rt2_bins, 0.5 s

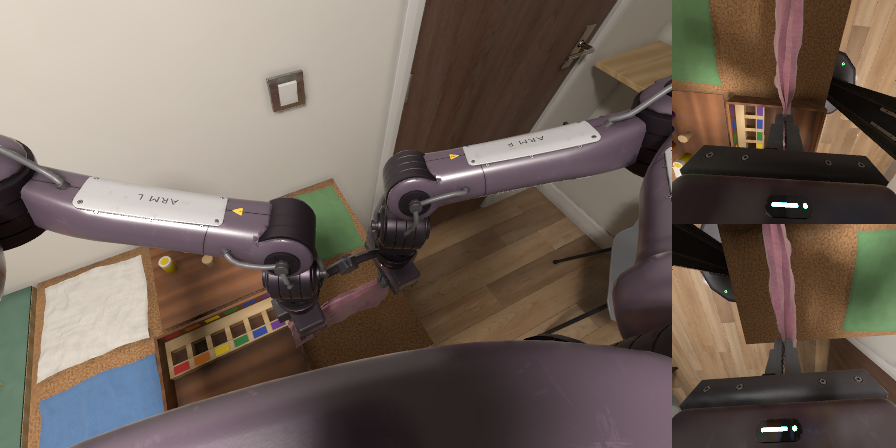R 341 -172 203, 0 0 -100, 98 22 0, 2. L 303 0 204, 0 0 -100, -98 -21 0, 3. Base. Camera 124 -19 799, 53 -12 -84, -23 -97 0

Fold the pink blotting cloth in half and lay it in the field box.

0 114 192 130 128 128 128 243 114 191 130 128 128 128 251 128 128 128
